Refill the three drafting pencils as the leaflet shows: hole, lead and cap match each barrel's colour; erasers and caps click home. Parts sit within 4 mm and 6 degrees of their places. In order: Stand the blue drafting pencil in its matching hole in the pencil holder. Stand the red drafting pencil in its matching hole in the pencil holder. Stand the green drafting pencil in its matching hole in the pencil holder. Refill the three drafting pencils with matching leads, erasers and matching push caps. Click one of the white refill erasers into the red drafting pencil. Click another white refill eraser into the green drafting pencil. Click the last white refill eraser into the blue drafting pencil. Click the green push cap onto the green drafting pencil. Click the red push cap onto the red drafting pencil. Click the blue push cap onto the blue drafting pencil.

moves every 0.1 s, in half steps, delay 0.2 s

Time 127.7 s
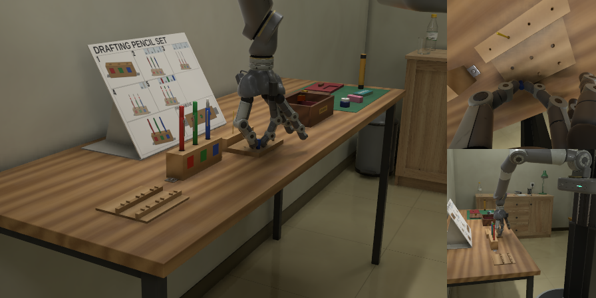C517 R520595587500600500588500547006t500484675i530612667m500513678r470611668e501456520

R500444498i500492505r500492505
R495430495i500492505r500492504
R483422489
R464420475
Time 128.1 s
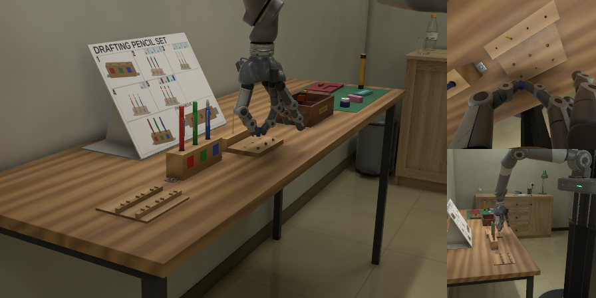C517 R520583587500600500588500547005t500484675i530603673m500513678r470601674e501446517

R441418462i500498501r500496502
R422420451
R414428445
R414442443e486466423
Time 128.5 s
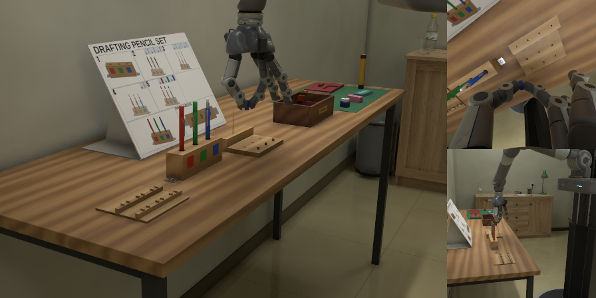C517 R508565579499600501588500547005t500484675i530599675m500513678r470596676e498432503

R426462452
R443488465
R467504478
R486510491
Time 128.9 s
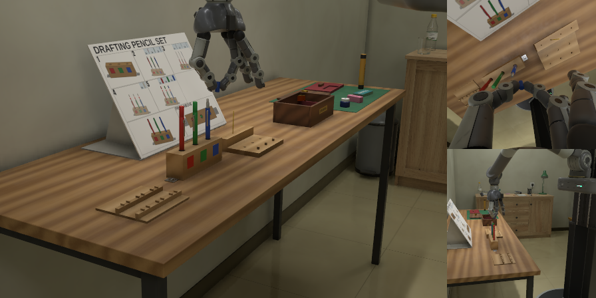C517 R492556569500600501588500547005t500484675i530599675m500513678r470595677e496427490

hold
R500502500
hold
hold
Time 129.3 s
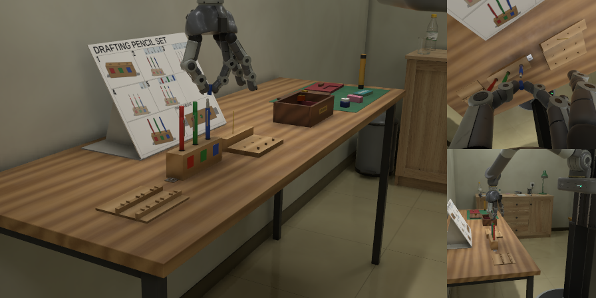C517 R490557567500600500588500547005t500484675i530599675m500513678r470595677e495428489

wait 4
R497502503502500500500t500510497i500500499m500483493r500502499
R495506505503500497500t500513495m500478490
R495508505505500497500t500514495i500498500r500501499
R495508505507500496500t500514494i500497501r500499500
R497510505
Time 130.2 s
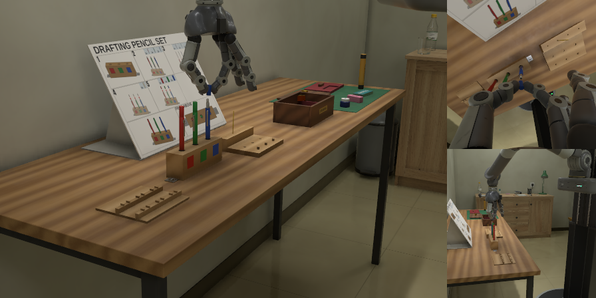C517 R489558568501600502588498547004t500484676i530598675m500512678r470596676e494430488

R498514500i500498501
R500520500
R500522500
R500518500
